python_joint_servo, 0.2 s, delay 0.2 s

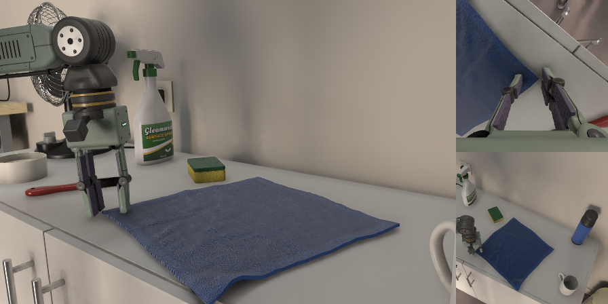R joints 18 96 85 99 84 91 82, 419 -491 26, -2 -6 -100, 33 94 -6, 36. Torso joints 580. Camera -233 -536 236, 95 -22 -21, -23 -97 -2
arm.servo_j([0.305, 1.677, 1.477, 1.731, 1.461, 1.582, 1.436])
arm.gripper.move(0.036)
torso.move(0.580)

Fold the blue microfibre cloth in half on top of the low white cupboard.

arm.servo_j([0.304, 1.671, 1.484, 1.733, 1.466, 1.575, 1.438])
